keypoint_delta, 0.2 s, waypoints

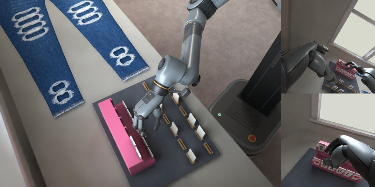R 4 768 308, 9 90 -43, -89 -12 -43, 22, tips 17 28 124, 25 66 124, 6 66 124, -13 40 66. L 392 548 209, -78 47 42, 48 0 88, 96, tips 17 13 122, 29 -106 124, 6 -107 125, -18 -107 121. Camera 946, -3 86 51, 100 4 0

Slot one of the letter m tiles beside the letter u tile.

R545522525501499498492497496t500500500i500500500m500500500r500500500 L500500500
